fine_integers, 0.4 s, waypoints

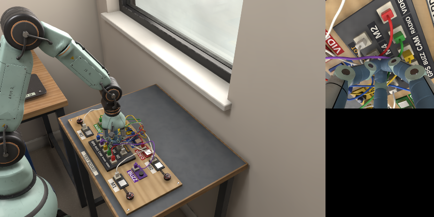R 309 -149 75, 0 0 -100, -16 99 0, 0, tips 0 -5 147, 7 4 147, -5 5 147. Base. Camera -310 -828 934, 64 46 -61, 59 -81 0
30892,-14912,7501,2499,-31315,-45,0,0,-523,14661,660,392,14697,-458,453,14745,0,0,0

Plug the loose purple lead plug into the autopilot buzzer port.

31092,-15273,7201,2493,-31310,-31,897,0,828,13905,-1078,-614,13530,1369,-770,13465,-2,-6,-1
